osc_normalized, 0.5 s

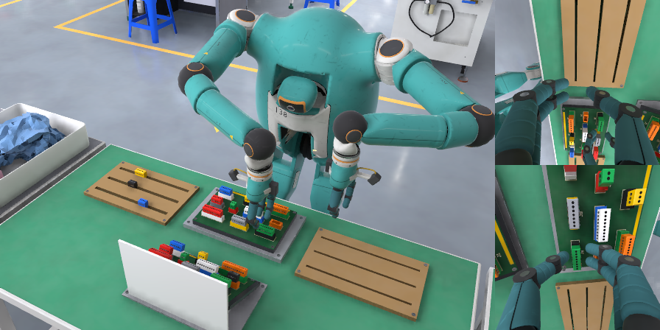R 499 50 84, -6 0 -100, -100 0 6, 24, tips 0 -21 145, 12 20 147, -12 20 147. L 432 229 142, -7 1 -100, 100 -4 -7, 25, tips 0 22 145, 12 -21 146, -12 -21 147. Base. Camera 1302 399 880, -73 -35 -58, -44 90 2

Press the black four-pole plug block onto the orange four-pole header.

[-0.040, -0.694, 0.027, 0.000, 0.000, 0.000, 0.58, 0.000, 0.000, 0.000, 0.000, 0.000, 0.000, 0.000, 0.000, 0.000, 0.000, 0.000, 0.000, 0.000, 0.000, 0.000, 0.60, 0.000, 0.000, 0.000, 0.000, 0.000, 0.000, 0.000, 0.000, 0.000, 0.000, 0.000, 0.000]
